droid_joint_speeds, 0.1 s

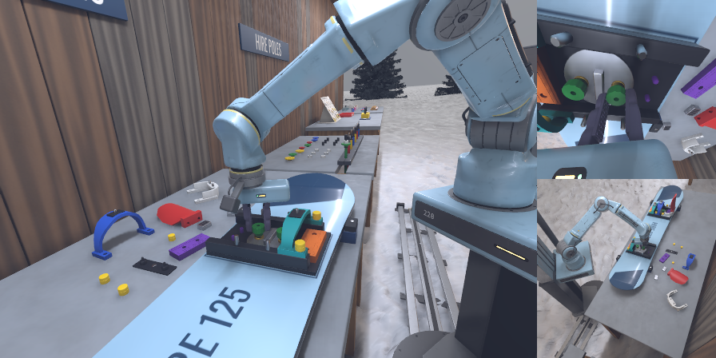R joints -25 58 -51 90 31 67 48, 626 -53 81, -1 -2 -100, 95 -31 0, 24. Torso joints 568. Base. Camera 715 425 325, -25 -92 -30, -96 28 -7

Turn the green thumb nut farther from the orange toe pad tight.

[-0.26, 0.33, -0.66, 0.15, 0.54, 0.44, 1.49, 1.00, 0.009, 0.000, 0.000, 0.00]
